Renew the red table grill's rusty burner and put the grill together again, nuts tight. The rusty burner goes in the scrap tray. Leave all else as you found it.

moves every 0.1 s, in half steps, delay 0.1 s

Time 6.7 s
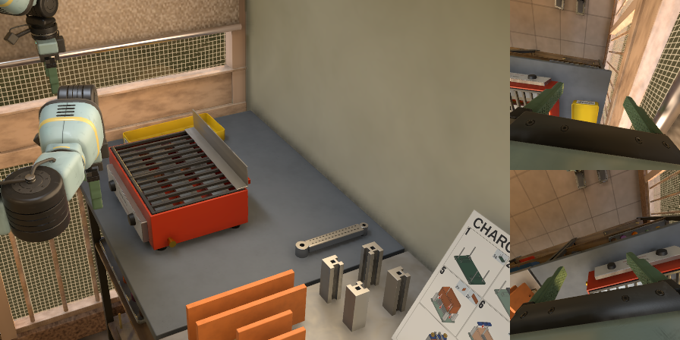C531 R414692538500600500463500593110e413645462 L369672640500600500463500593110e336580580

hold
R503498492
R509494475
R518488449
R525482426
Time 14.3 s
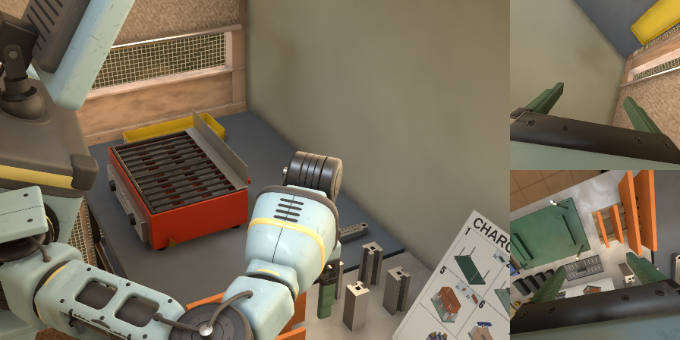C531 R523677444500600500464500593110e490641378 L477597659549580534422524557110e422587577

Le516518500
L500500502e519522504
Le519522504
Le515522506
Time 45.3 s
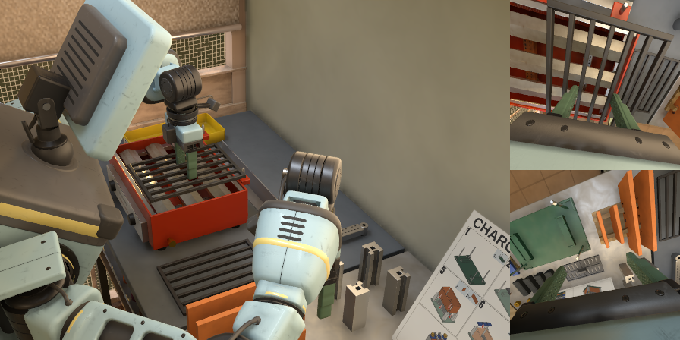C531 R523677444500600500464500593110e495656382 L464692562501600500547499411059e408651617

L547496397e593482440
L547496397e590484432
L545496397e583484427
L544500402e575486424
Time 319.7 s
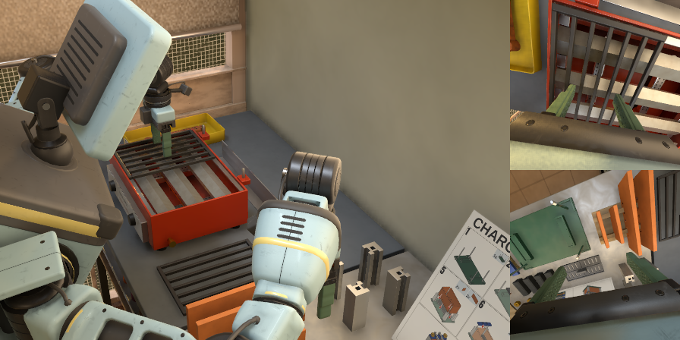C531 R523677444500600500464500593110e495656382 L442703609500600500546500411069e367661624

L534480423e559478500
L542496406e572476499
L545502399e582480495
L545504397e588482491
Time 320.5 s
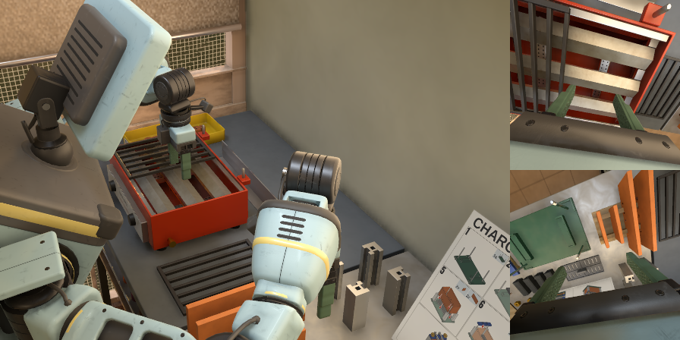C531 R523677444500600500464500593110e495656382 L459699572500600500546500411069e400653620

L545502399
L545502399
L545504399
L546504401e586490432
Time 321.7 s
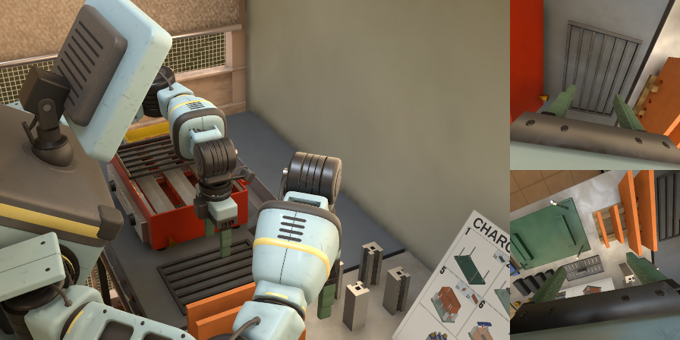C531 R523677444500600500464500593110e495656382 L483713521500600500546500411069e445654588

hold
hold
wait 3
L500512500
L500528500500500502500
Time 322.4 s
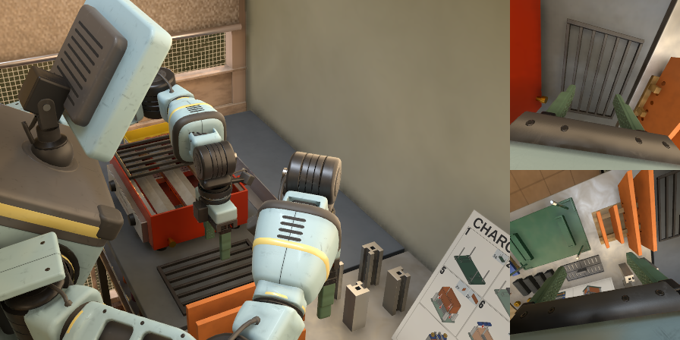C531 R523677444500600500464500593110e495656382 L483715521500600500546499411069e445655588

L500550500
L500564500
L500564500
L500552500e503522496
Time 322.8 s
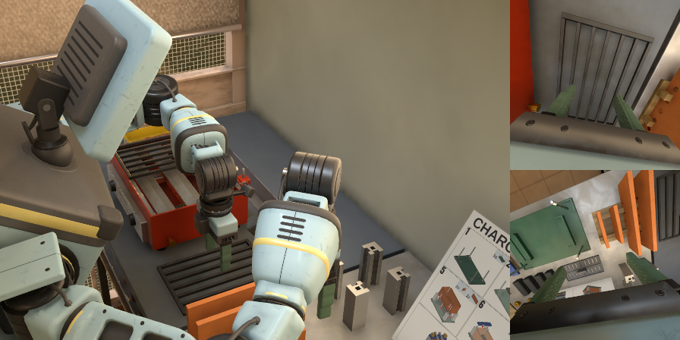C531 R523677444500600500464500593110e495656382 L483724521499600500546500411069e446660588

L500536500
L500526500
hold
L500504500
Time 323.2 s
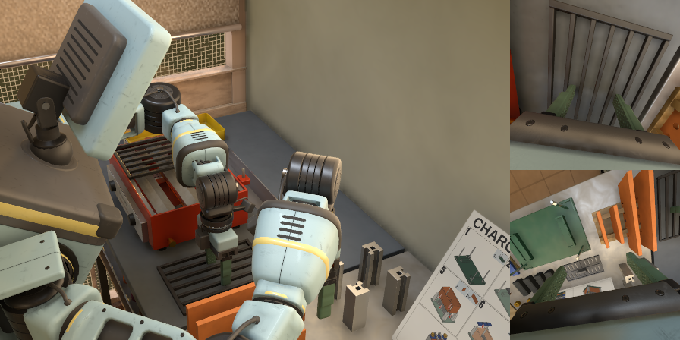C531 R523677444500600500464500593110e495656382 L483733521499600500546500411069e446664587

hold
L500500500500500500460
L500500500500500500460
L500500500500500500460
L500500500500500500490
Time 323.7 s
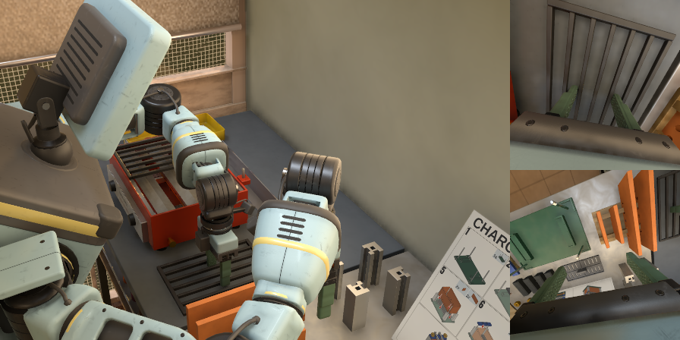C531 R523677444500600500464500593110e495656382 L483734521499600500546500411059e446665587

L500500500500500500490
L500500500500500500490
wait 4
L500482500
L500460500
L502430500
L500404500
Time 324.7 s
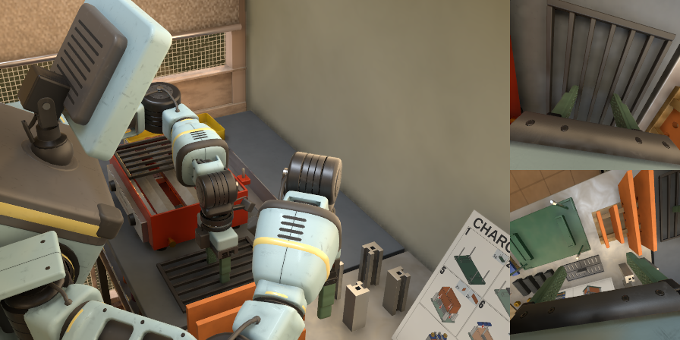C531 R524677444500600500464500593110e495656382 L483730521499600500546500411059e446663588

L500394500e492444503
Re500502500 L500396500e492442499
L499398504e488444502
L496402515e481446509
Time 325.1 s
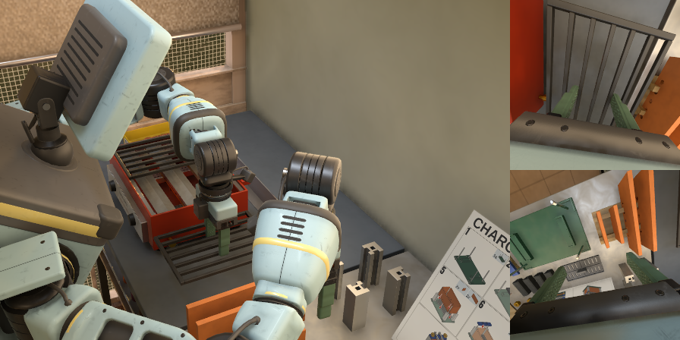C531 R523677444500600500464500593110e495656382 L483710521499600500546500411059e445653588

L485422542
L473444570
L463468591
L459488600e425504574
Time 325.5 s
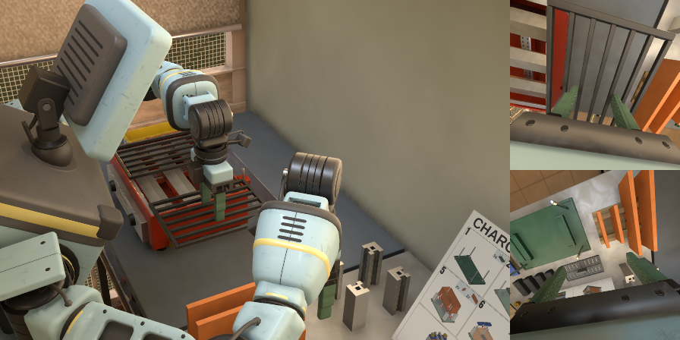C531 R524677444500600500464500593110e495656382 L479694530499600499546500411059e438645594

L459498600500500500500e419512573
L459496600e417512563
L459496600e411514560
L458500598e412518552
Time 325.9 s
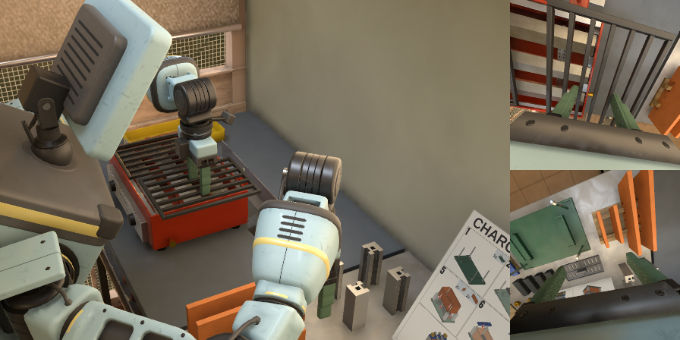C531 R523677444500600500464500593110e495656382 L470693551500600499546499411059e421647610

L465514587e423520540
L471528570e435524531
L483536541e460526519
L494536513500500500500e485518508
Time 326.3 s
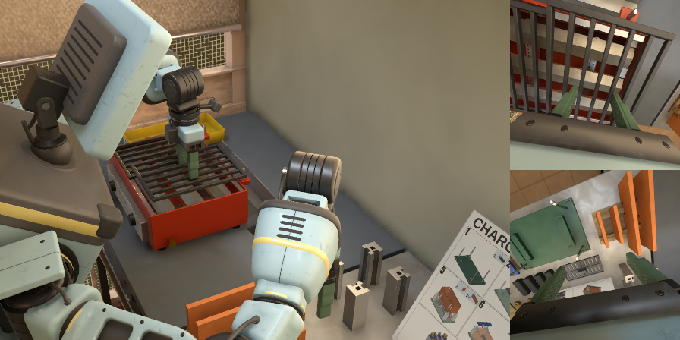C531 R523677445500600500464500593110e495656382 L462696570500600499546499411059e404652619

L500522500e498510502
hold
hold
hold
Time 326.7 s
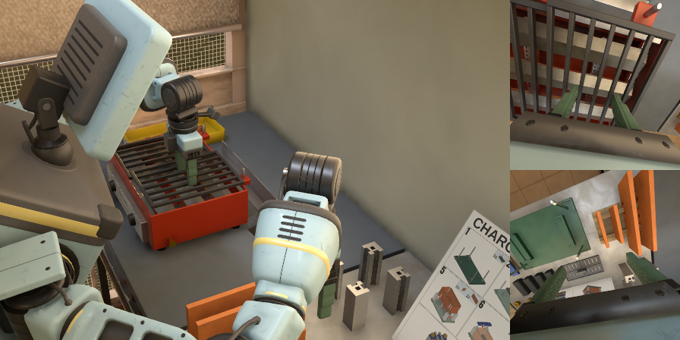C531 R524677444500600500464500593110e495656382 L462702572500600499546499411059e402655620

hold
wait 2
L500502498
L499510496
L498514498
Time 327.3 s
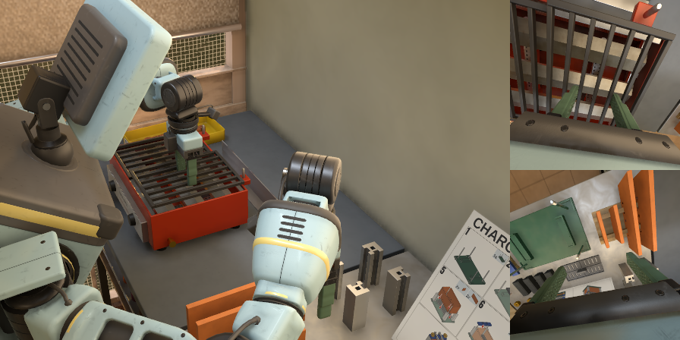C531 R523677444500600500464500593110e495656382 L462702572500600499546499411059e402655620

L498514500
L500512500
L500508498
L500502498
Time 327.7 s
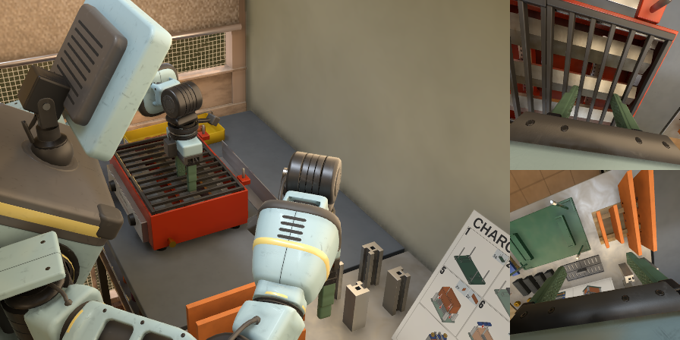C531 R523677444500600500464500593110e495656382 L461706572500600499546499411059e402657620

hold
L500498500500500498500
hold
L500502500500500498510
hold
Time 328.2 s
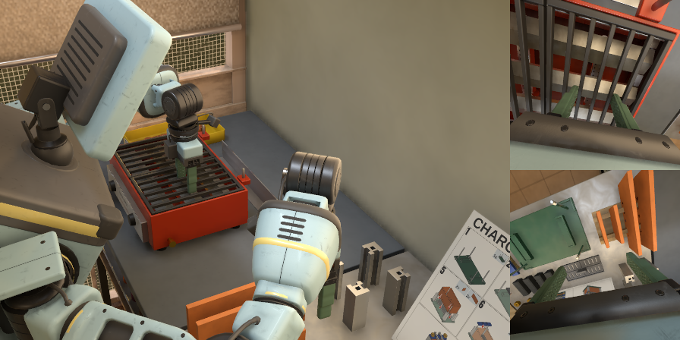C531 R523677444500600500464500593110e495656382 L461707572499600500546500411059e402657620

hold
hold
hold
hold
L500480500
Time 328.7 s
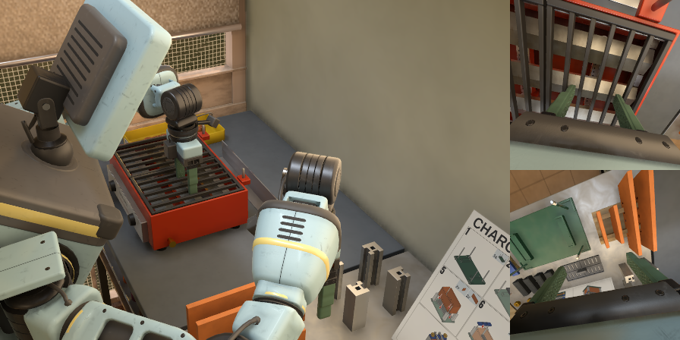C531 R523677444500600500464500593110e495656382 L462707572500600500546499411069e402657620

L502462504500496500463e501478496
L519458522500478500500
L538468542500454500500
L554484562500432500500
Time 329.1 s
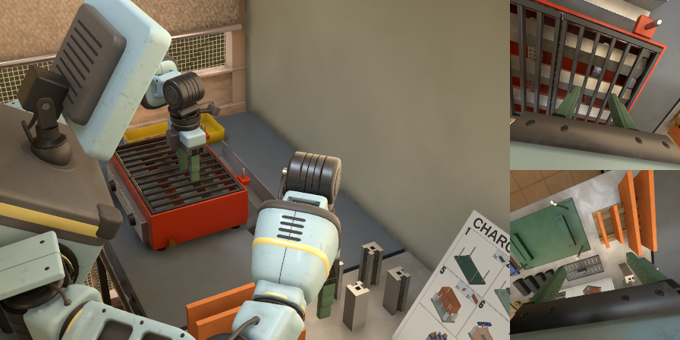C531 R523677444500600500464500593110e495656382 L464700575500600500556499417045e402654620

L568498576500418500500
L573506583500410500500e523496491
L574508585502408500500e529496488
L573504583502410500500e540494483
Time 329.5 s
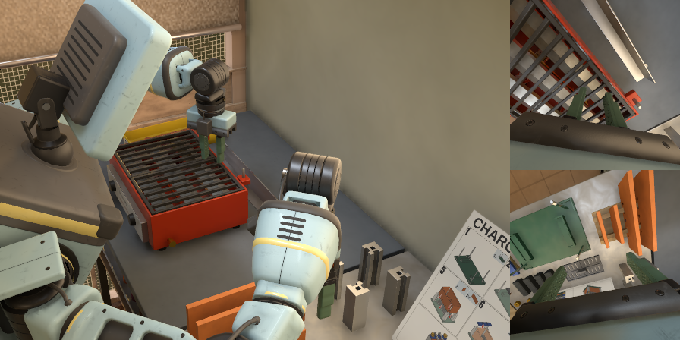C531 R523677444500600500464500593110e495656382 L478699591500600499593500464032e406654618

L573506583502410498500
L571506580502414498500
L564512570500422498500
L544522547500448498500
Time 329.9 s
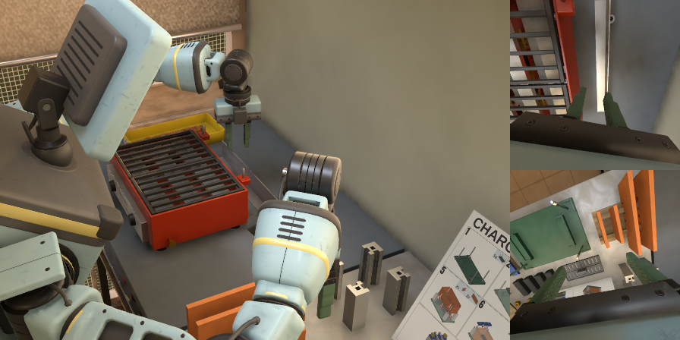C531 R523677444500600500464500593110e495656382 L493701609500600500596500528032e415653614

L523532525502474500500
L507524509502490500500
L502508502
hold
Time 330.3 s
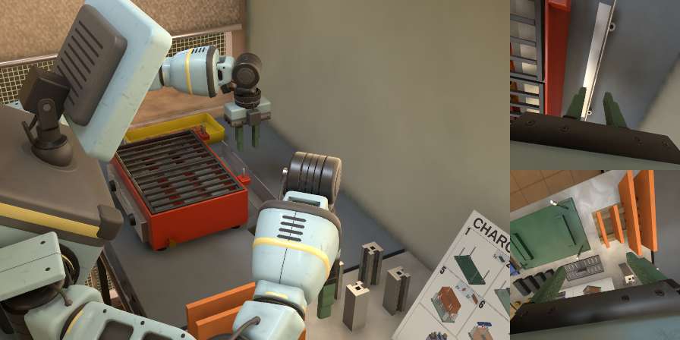C531 R523677444500600500464500593110e495656382 L497705614500600500589500546032e420656612

hold
hold
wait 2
L500516500
L500532500e498510502
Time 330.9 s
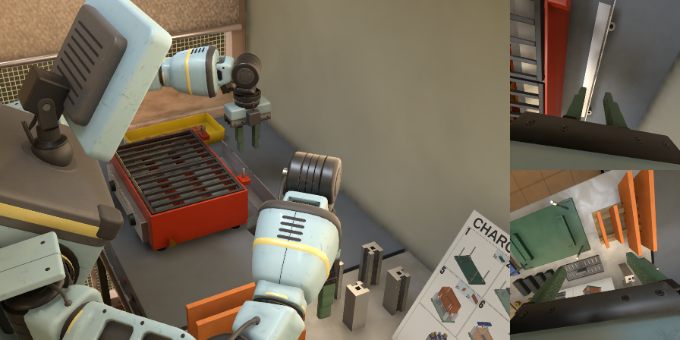C531 R523677444500600500464500593110e495656382 L497706613501600500589499545032e420656612

L500550502e498514502
L500558502
L498556502
L498546500
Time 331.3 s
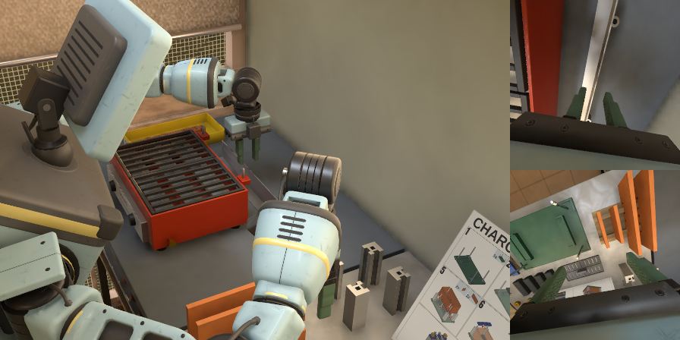C531 R523677444500600500464500593110e495656382 L497717614501600500589499545032e420659612

L500536500
L500536500
L500532500
L500528500
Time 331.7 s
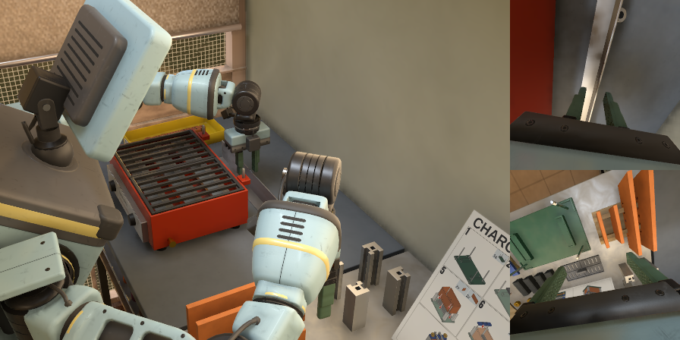C531 R523677444500600500464500593110e495656382 L497725614501600500589499545032e420664612

L502516500
L500506500
hold
L500498500500500500467
hold
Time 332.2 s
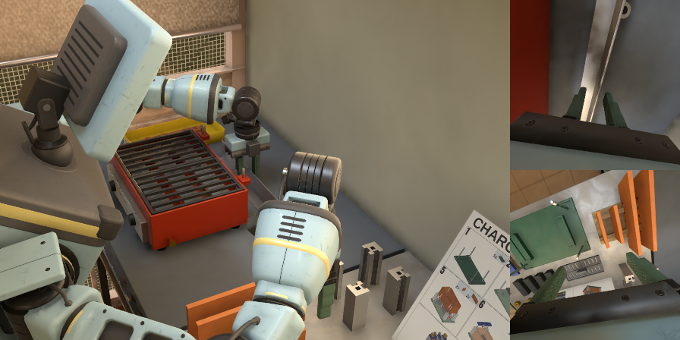C531 R523677444500600500464500593110e495656382 L497728614501600500589499545032e420665612

L500500500
hold
hold
hold
hold
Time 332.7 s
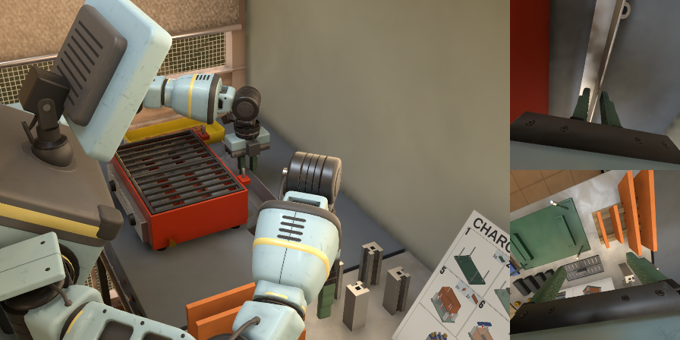C531 R523677444500600500464500593110e495656382 L497728614501600500589499545012e420665612

hold
hold
hold
L500484500
L500464500
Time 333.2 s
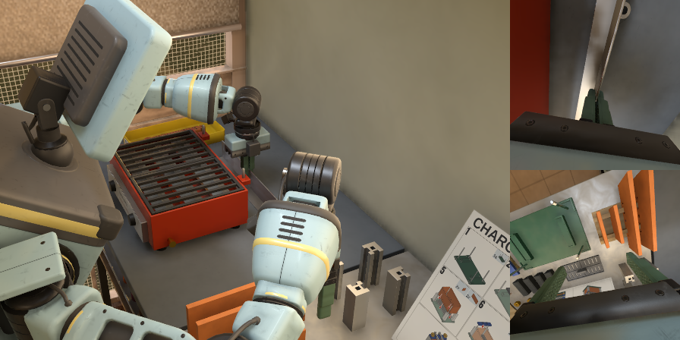C531 R523677444500600500464500593110e495656382 L497728614500600500589500545002e420665612

L502432500e496466501
Re498494498 L500410500e498458498
L500400500e499456496
L500402500e501458494
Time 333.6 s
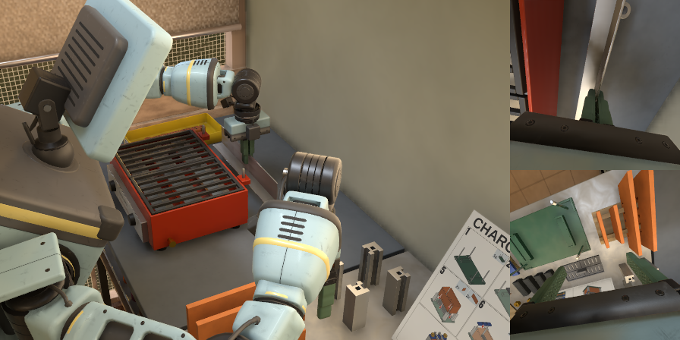C531 R523677444500600500464500593110e495656382 L497713614501600500589499545002e420660612

L500408498e505462491
L496404497e503458492
L474412487e480458503
L451426476502500500500
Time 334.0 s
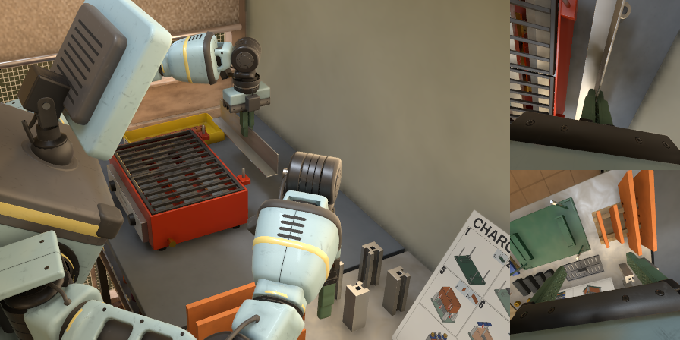C531 R524678444500600500464500593110e495655381 L496693613501600500589499545002e420651611

L431448467
L422474462500498500500
L437506468
L461530479
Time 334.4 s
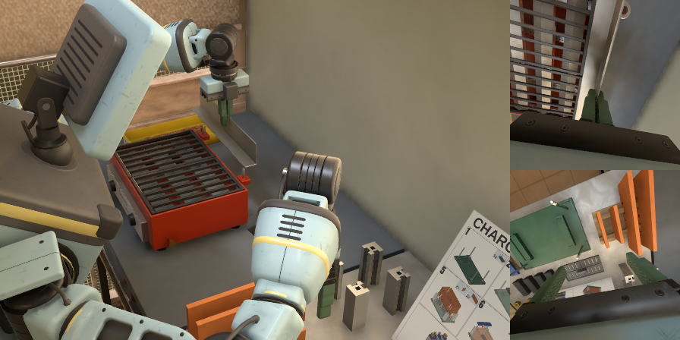C531 R523677444500600500464500593110e495655381 L482684606502600501589498546002e409647616

L485538490
L496532499
L500524500
L500518500e492504503
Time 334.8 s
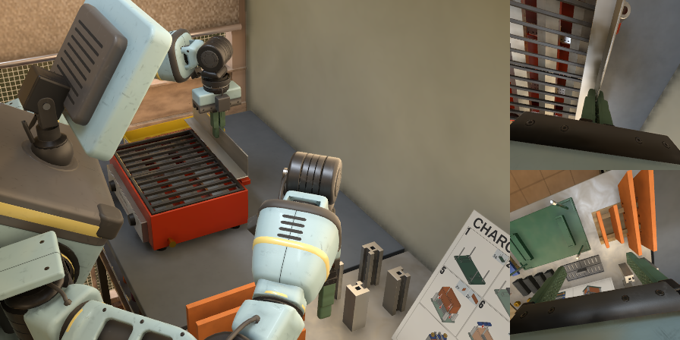C531 R524677444500600500464500593110e495655381 L479692604501600501589499546002e404650618

L500510500e496498501
hold
hold
hold
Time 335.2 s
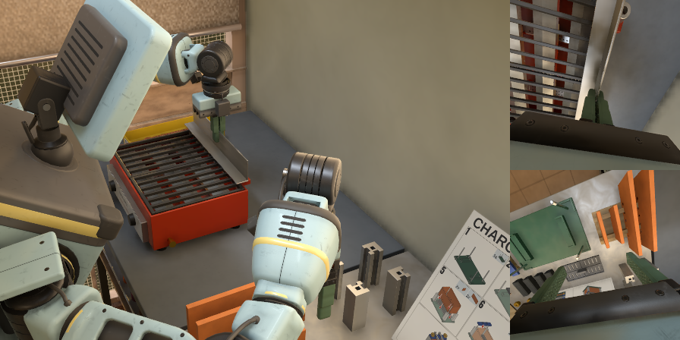C531 R523677444500600500464500593110e495655382 L479694604501600501589499546002e404651618

L498506500
L498516500
L500522500
L500520500
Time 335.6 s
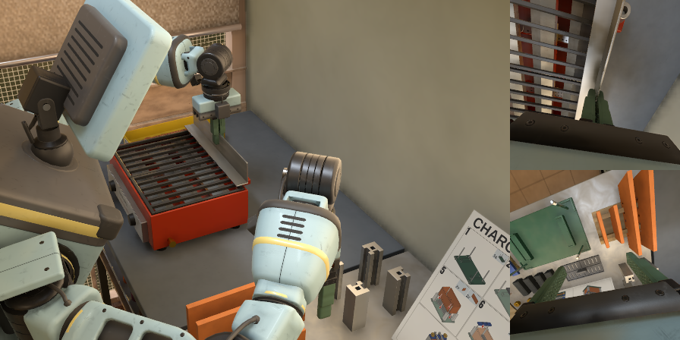C531 R523677444500600500464500593110e495655382 L479696604501600501589499546002e404652619

L500510500
hold
L500502500
hold
L500504500500500500530
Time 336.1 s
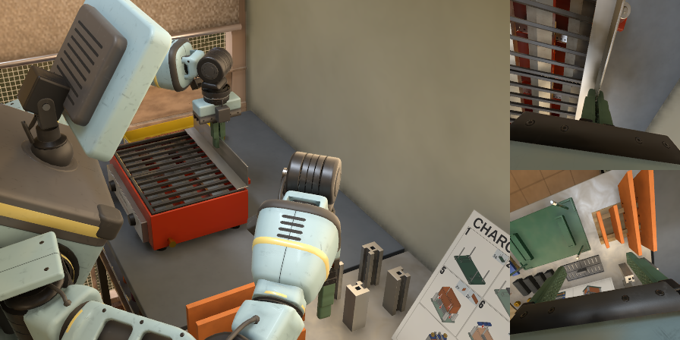C531 R523677444500600500464500593110e495655382 L479698604501600501589499546002e403653619

hold
hold
hold
hold
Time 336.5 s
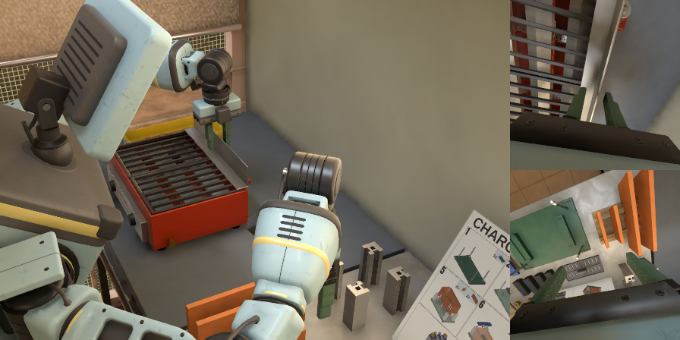C531 R523677444500600500464500593110e495655382 L479699604501600501589499546032e403653619

hold
L500484500
L498466498
L494440497
L483424492502500500527e491464495
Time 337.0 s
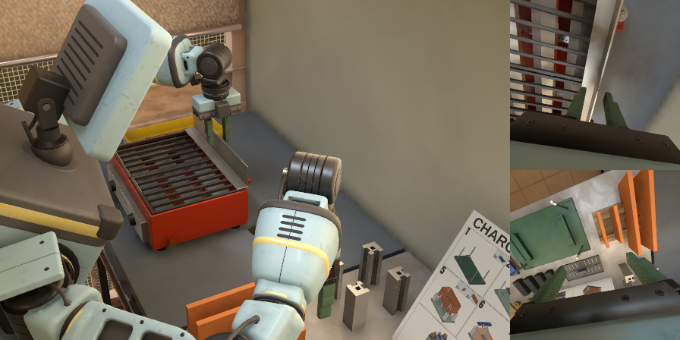C531 R523677444500600500464500593110e495655382 L478694604501600500589499546032e403652619

L461422481
L438432470
L429444465
L429452467
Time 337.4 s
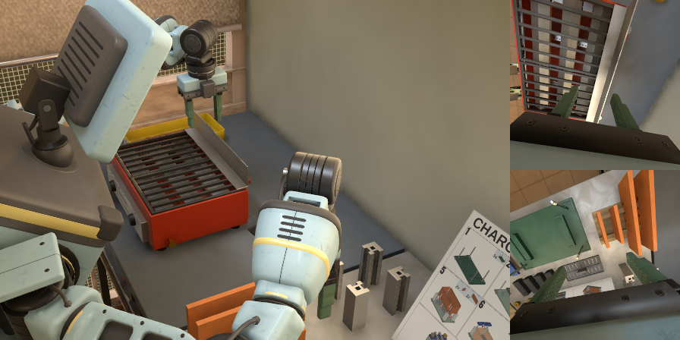C531 R523677444500600500464500593110e495656382 L469678599502600501589497546059e399646619

L446464473
L465478482
L483490490
hold
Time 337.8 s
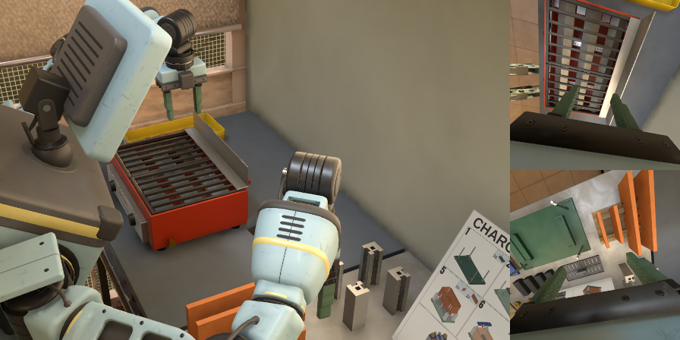C531 R523677444500600500464500593110e495656382 L459671594502600501589497546059e392644620

hold
hold
hold
hold
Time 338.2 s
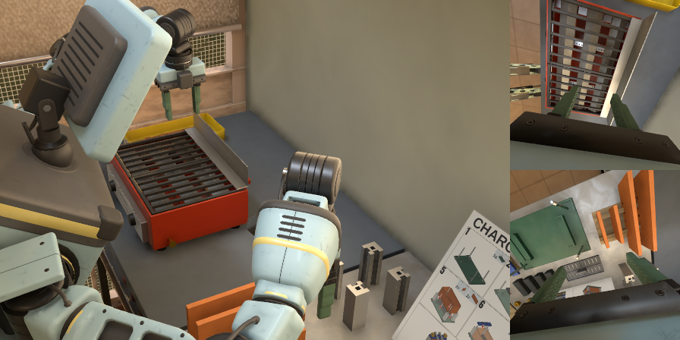C531 R523677444500600500464500593110e495656382 L459671594502600501589498546059e391644620

hold
hold
hold
hold
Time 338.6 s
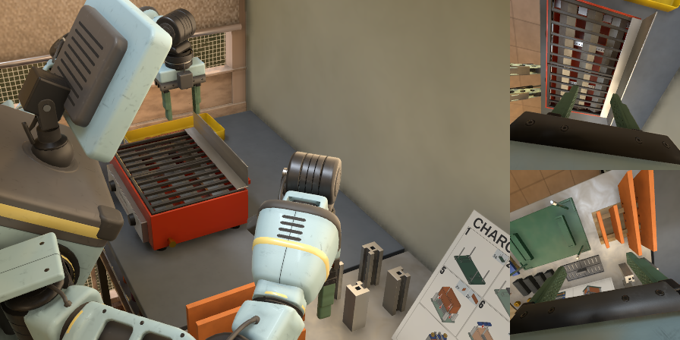C531 R523677444500600500464500593110e495656382 L459671594502600501589498546059e392644620

done
